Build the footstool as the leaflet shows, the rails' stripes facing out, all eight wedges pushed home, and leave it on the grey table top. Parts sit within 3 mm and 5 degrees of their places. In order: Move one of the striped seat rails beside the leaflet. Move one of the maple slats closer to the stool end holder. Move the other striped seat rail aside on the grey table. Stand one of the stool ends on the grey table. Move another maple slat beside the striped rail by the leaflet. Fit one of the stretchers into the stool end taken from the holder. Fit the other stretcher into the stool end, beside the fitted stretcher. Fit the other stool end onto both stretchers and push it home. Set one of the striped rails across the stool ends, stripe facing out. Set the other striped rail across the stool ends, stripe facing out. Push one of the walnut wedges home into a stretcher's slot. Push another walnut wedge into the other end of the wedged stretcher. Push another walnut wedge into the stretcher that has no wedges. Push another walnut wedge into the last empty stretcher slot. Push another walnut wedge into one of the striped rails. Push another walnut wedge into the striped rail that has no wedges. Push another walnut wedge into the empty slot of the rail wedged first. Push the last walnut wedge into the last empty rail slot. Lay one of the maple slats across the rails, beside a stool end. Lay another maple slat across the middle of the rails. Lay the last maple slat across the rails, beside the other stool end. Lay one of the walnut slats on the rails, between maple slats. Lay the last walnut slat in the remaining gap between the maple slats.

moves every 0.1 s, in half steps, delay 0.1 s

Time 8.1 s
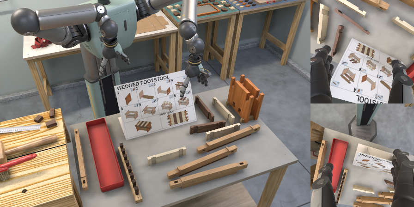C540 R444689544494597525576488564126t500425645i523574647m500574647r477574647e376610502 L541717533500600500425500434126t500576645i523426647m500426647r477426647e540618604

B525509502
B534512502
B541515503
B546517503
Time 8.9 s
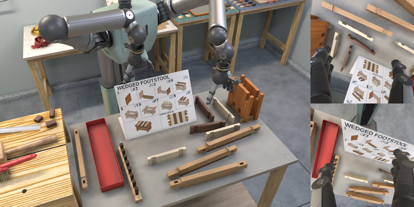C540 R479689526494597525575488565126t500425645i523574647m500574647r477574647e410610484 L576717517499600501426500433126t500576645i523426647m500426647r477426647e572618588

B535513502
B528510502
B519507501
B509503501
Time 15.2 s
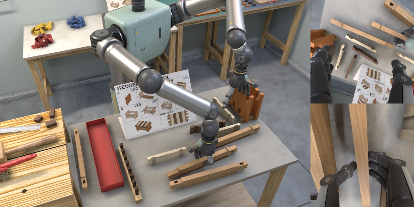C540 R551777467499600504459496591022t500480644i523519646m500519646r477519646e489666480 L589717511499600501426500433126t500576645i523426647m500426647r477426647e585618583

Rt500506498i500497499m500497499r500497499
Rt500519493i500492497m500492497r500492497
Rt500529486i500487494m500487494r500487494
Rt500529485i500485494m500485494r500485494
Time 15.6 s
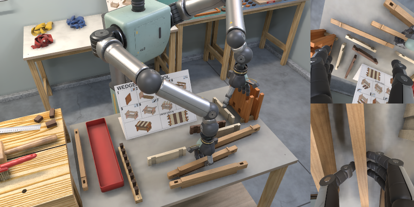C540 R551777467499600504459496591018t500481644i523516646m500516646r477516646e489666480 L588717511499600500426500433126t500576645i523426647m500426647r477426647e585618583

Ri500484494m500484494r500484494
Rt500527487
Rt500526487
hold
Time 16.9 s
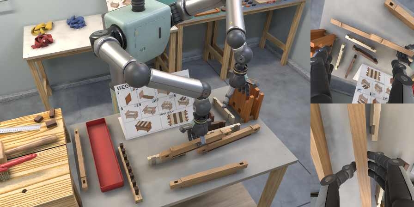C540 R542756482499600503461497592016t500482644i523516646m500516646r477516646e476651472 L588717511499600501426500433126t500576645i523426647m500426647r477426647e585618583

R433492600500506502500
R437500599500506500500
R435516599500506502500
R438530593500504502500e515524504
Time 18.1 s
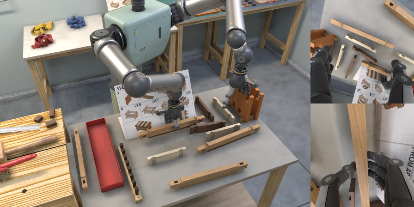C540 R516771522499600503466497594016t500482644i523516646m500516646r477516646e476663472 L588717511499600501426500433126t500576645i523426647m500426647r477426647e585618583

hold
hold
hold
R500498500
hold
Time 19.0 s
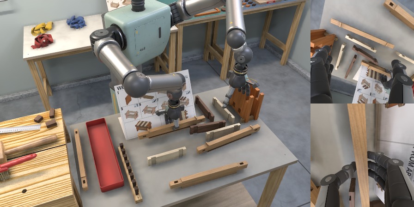C540 R517772522499600503467497594016t500482644i523516646m500516646r477516646e476664472 L588717511499600500426500433126t500576645i523426647m500426647r477426647e585618583

R500516502
R498510502
R498506502
R498502500
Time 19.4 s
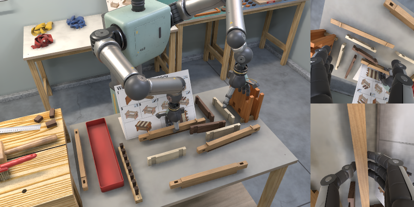C540 R517777522500600503468497595016t500482644i523516646m500516646r477516646e477668472 L588717511499600501426500433126t500576645i523426647m500426647r477426647e585618583

R498500500
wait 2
R498498502t500512495i500492497m500492497r500492497
R498496502t500499500i500499500m500499500r500499500
Ri500501500m500501500r500501500
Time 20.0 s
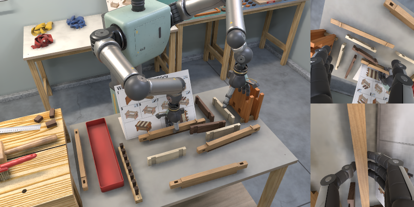C540 R517777523500600503468497595017t500482644i523516646m500516646r477516646e477668472 L588717511499600500426500433126t500576645i523426647m500426647r477426647e585618583

R498496502
Rt500500499i500501500m500501500r500501500
R500494502i500501500m500501500r500501500
R498478502t500496500i500505500m500505500r500505500
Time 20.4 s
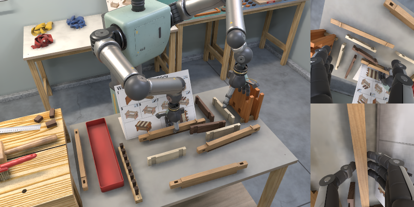C540 R517776523500600503468497595021t500479644i523518646m500518646r477518646e477667472 L588717511499600501426500433126t500576645i523426647m500426647r477426647e585618583

R498460502t500493501i500507500m500507500r500507500e497468494
R498452502t500493501
R498454500500502500500t500496501
R498472500t500499500
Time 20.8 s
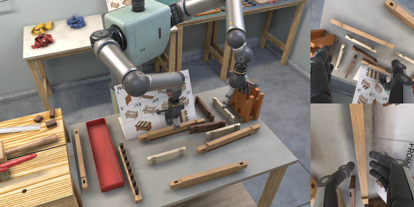C540 R517767523500600503468497595033t500473645i523524646m500524646r477524646e476661471 L588717511499600500426500433126t500576645i523426647m500426647r477426647e585618583

R498490502500500500500
R498500502
hold
hold
hold
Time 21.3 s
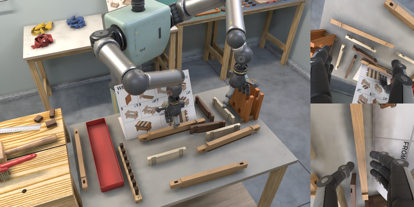C540 R517766523500600503468497595033t500473645i523525646m500525646r477525646e476660471 L588717511499600501426500433126t500576645i523426647m500426647r477426647e585618583

L497508505500494500500t500496500i500504500m500504500r500504500
L495518505500488500500t500493500i500507500m500507500r500507500
L495522505500484500500t500490500i500509500m500509500r500509500
L497522505500484500500t500490500i500510500m500510500r500510500
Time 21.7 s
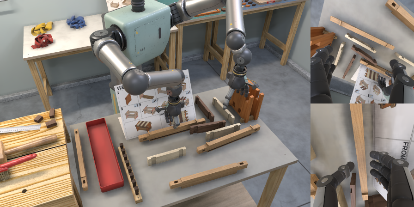C540 R517766523500600503468497595033t500473645i523525646m500525646r477525646e476660471 L588720512499600501431500427118t500569645i523433647m500433647r477433647e586621582

L495524507502484500500t500491500i500510500m500510500r500510500
L495524505502482500500t500492500i500511500m500511500r500511500
L495524505500480500500t500494500i500511500m500511500r500511500
L495524505500476500500t500494500i500511500m500511500r500511500
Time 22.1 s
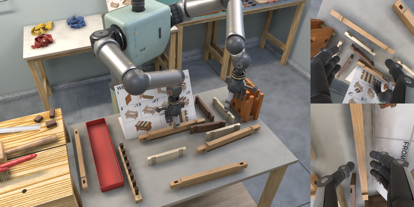C540 R517766523500600503468497595033t500473645i523525646m500525646r477525646e476660471 L587726512499600502442501419095t500559646i523446647m500446647r477446647e588624582

L495524507500476500500t500493500i500511500m500511500r500511500
L495526507502476500500t500492499i500511500m500511500r500511500
L495524507502476500500t500491499i500512500m500512500r500512500
L495524505502476500500t500491500i500512500m500512500r500512500
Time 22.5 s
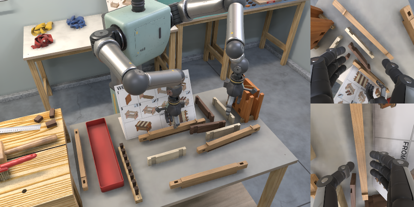C540 R517766523500600503468497595033t500473645i523525646m500525646r477525646e476660471 L587731513499600503456502410077t500553645i523458647m500458647r477458647e589628581

L495522505500476500500t500490500i500512500m500512500r500512500
L495522505500476498500t500490500i500512500m500512500r500512500
L497522505500476498500t500490500i500507500m500507500r500507500
L495522505502476500500t500490500i500506500m500506500r500506500
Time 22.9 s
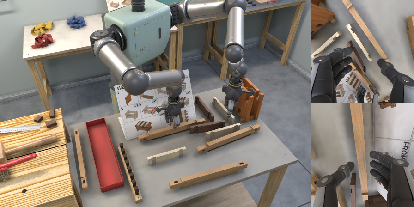C540 R517766523500600503468497595033t500473645i523525646m500525646r477525646e476660471 L586736514499600503473503404053t500542645i523472647m500472647r477472647e590632580

L495522505502476500500t500489500i500504500m500504500r500504500
L495522505502476500500t500488500
L497524505502476500500t500498500
L497524505500476500500t500492498i500505499m500505499r500505499
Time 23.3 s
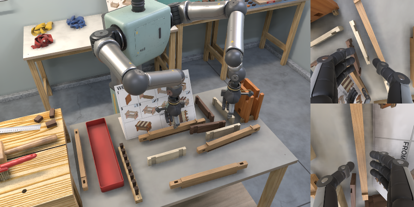C540 R517766523500600503468497595033t500473645i523525646m500525646r477525646e476660471 L585742515498600505494504400036t500530645i523477647m500477647r477477647e591638579

L495524507500476498500t500498500i500501500m500501500r500501500
L495524507502476498500t500495500
L495526505502478500500t500493498i500502499m500502499r500502499
L496526503500478500500t500497500i500499500m500499500r500499500
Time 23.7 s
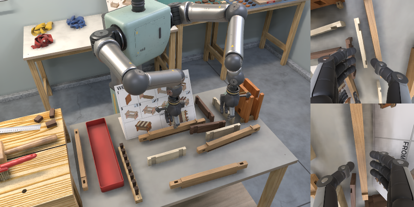C540 R517766523500600503468497595033t500473645i523525646m500525646r477525646e476660471 L585747516498600505510505401031t500527645i523478647m500478647r477478647e592641579

L496528503500478500500
L497526505502480498500
L497524505502484498500
L496522503500488500500i500499500m500499500r500499500
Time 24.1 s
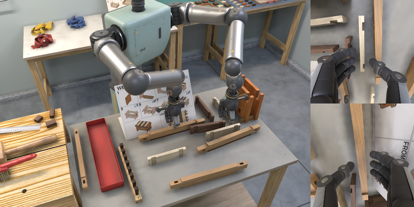C540 R517766523500600503468497595033t500473645i523525646m500525646r477525646e476660471 L584754516498600506525506403029t500524645i523478647m500478647r477478647e593646578

L496520503500492500500
L498518502500494500500
L498518502500494500500
L498518502
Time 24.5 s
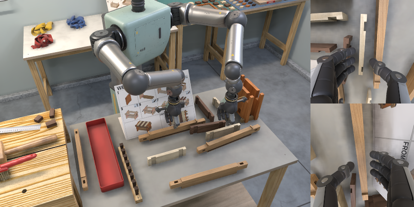C540 R517766523500600503468497595033t500473645i523525646m500525646r477525646e476660471 L584758516498600506531506405030t500525645i523477647m500477647r477477647e593650577

L498510502500498498500
hold
hold
hold
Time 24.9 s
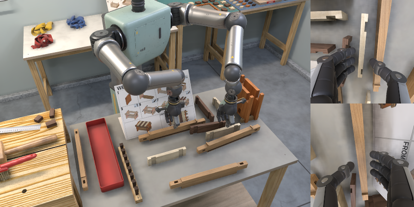C540 R517766523500600503468497595033t500473645i523525646m500525646r477525646e476660471 L584760516498600506532506406030t500525645i523477647m500477647r477477647e593651577

hold
L498496502e497494496
hold
hold
L496498503
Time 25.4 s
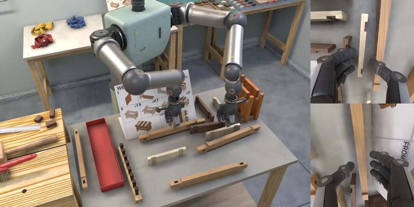C540 R517766523500600503468497595033t500473645i523525646m500525646r477525646e476660471 L584760516498600506532506406030t500525645i523477647m500477647r477477647e593650576

hold
hold
L497524505500500502500t500497500i500503500m500503500r500503500
L495550505t500496499i500502499m500502499r500502499
L495556505t500488496i500506498m500506498r500506498
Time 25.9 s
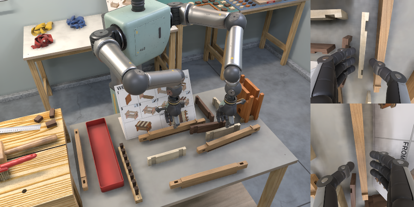C540 R517766523500600503468497595033t500473645i523525646m500525646r477525646e476660471 L584764517497600506532507406028t500523645i523478647m500478647r477478647e592652576

L496548503500500500500t500498500i500502500m500502500r500502500
L496534503t500495499i500503500m500503500r500503500
L496520503500500500500t500503502i500498501m500498501r500498501
L498510502t500499502i500502501m500502501r500502501
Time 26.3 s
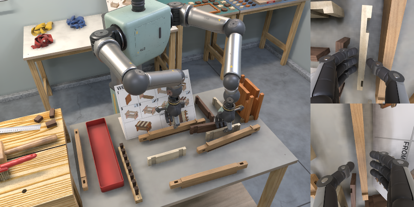C540 R517766523500600503468497595033t500473645i523525646m500525646r477525646e476660471 L583773517497600507532507406018t500518643i523482646m500482646r477482646e591659574

Lt500498502i500503501m500503501r500503501
Lt500496500i500504500m500504500r500504500
L498500500t500495500i500505500m500505500r500505500
Lt500498500i500503500m500503500r500503500
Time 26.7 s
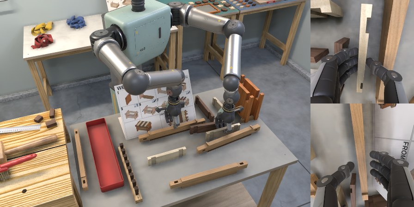C540 R517766523500600503468497595033t500473645i523525646m500525646r477525646e476660471 L583774517497600507532507406015t500516645i523484647m500484647r477484647e591660574

L498498502t500489495i500505498m500505498r500505498
Lt500479490i500510496m500510496r500510496
Lt500476488i500512495m500512495r500512495
Lt500479489i500511495m500511495r500511495
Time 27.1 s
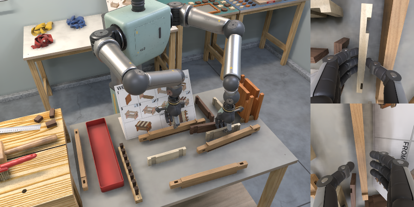C540 R517766523500600503468497595033t500473645i523525646m500525646r477525646e476660471 L583774517497600507532507406011t500514645i523486646m500486646r477486646e591660574

Lt500479489i500512495m500512495r500512495
Lt500479490
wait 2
L499466506
L498434512
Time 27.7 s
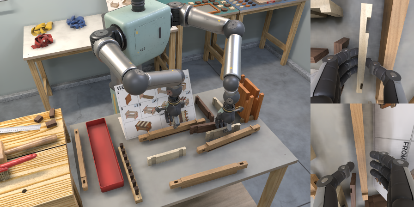C540 R517766523500600503468497595033t500473645i523525646m500525646r477525646e476660471 L583774517497600507532507406010t500514644i523486646m500486646r477486646e591660574

L497410531497500496500
R498498502 L495398556497500492500e530424562
L495394572494500489500
L494398578494500489500
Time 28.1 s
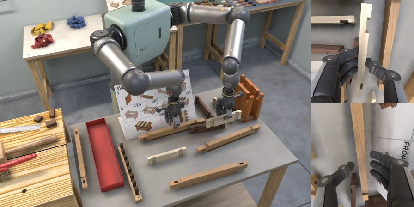C540 R517766523500600503468497595033t500473645i523525646m500525646r477525646e476660471 L583754525501600504533503406010t500514644i523486646m500486646r477486646e596647583

L497402583494500489500
L500406587494500489500
L502408593496500488500e505438594
L503416597499498492500e495432598
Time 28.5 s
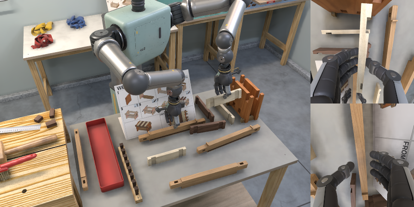C540 R517766523500600503468497595033t500473645i523525646m500525646r477525646e476660471 L583731546511599498533494406010t500514644i523486646m500486646r477486646e602630609

L502426605499498494500e495452610
L505438611e497480622
L510462618e498510628
L513488621503500504500e499544632
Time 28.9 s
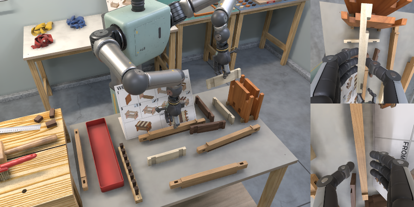C540 R517766523500600503468497595033t500473645i523525646m500525646r477525646e476660471 L585718566514599496533492406010t500514644i523486646m500486646r477486646e601624629

L514526613505500505500
L514560601507500507500
L511588581508500511500
L508604562508498511500
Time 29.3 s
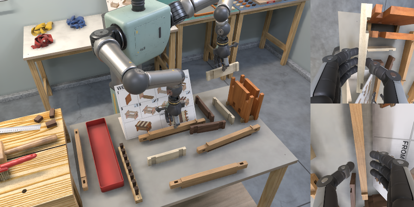C540 R517766523500600503468497595033t500473645i523525646m500525646r477525646e476660471 L588727590509600499533496406010t500514644i523486646m500486646r477486646e601637655

L505612546508500511500
L503614534508500511500
L502608524506500509500
L500600514503500506500e511542482
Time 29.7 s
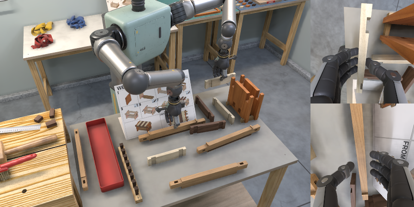C540 R517766523500600503468497595033t500473645i523525646m500525646r477525646e476660471 L590755600499600505533505406010t500514644i523486646m500486646r477486646e602653661

L499582508e510546484
L496562503500500502500e506536489
L496532501e503520493
hold
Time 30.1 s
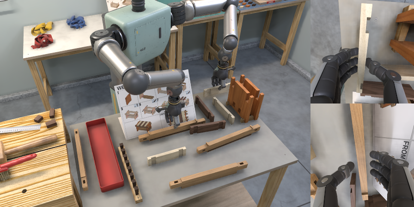C540 R517766523500600503468497595033t500473645i523525646m500525646r477525646e476660471 L590769601497600507533507406010t500514644i523486646m500486646r477486646e603659659

L498496498
hold
L498498498
L495508497
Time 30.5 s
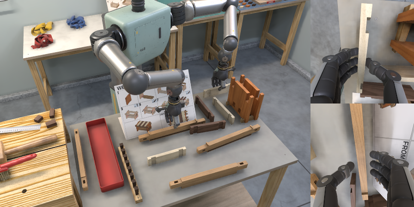C540 R517766523500600503468497595033t500473645i523525646m500525646r477525646e476660471 L590769601497600506533507406010t500514644i523486646m500486646r477486646e603660658

L493518493498500500500
L493520495e501516494
L496516499e499520496
L498512502e501508496
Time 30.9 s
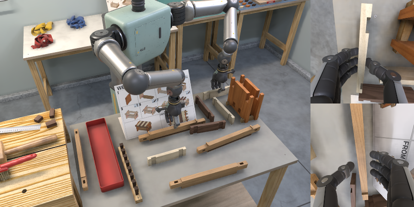C540 R517766523500600503468497595033t500473645i523525646m500525646r477525646e476660471 L590773600497600506533506406010t500514644i523486646m500486646r477486646e604662657

L498508500e501506494
Le501502496
hold
hold
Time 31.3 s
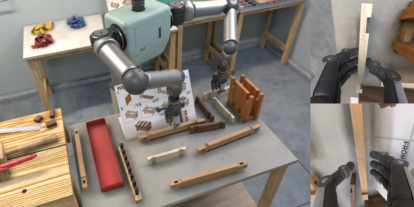C540 R517766523500600503468497595033t500473645i523525646m500525646r477525646e476660471 L590775600497600505533506406010t500514644i523486646m500486646r477486646e604663657

hold
L498498500t500489496i500506498m500506498r500506498
L498496500t500501500i500501500m500501500r500501500
L498496498i500499500m500499500r500499500
hold
Lt500500499i500499500m500499500r500499500
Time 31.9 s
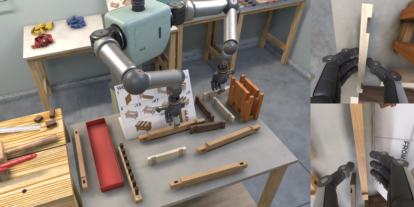C540 R517766523500600503468497595033t500473645i523525646m500525646r477525646e476660471 L590774600497600505533506406013t500516645i523485646m500485646r477485646e604663657

L498494500i500499500m500499500r500499500
L498476500t500505500i500495500m500495500r500495500
L496458503500500498500t500507500i500494500m500494500r500494500
L496450501
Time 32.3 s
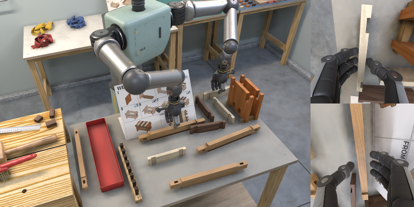C540 R517766523500600503468497595033t500473645i523525646m500525646r477525646e476660471 L590772600497600505533506406017t500517645i523483647m500483647r477483647e603663657

L496456501t500503500i500498500m500498500r500498500
L498474500
L498490500
hold
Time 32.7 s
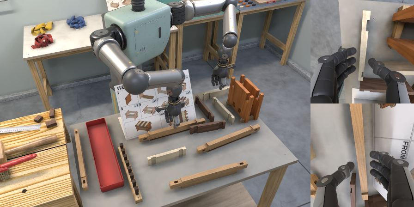C540 R517766523500600503468497595033t500473645i523525646m500525646r477525646e476660471 L590764600498600505533505406026t500523645i523479647m500479647r477479647e602661661

hold
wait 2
L496498499
hold
L496498499
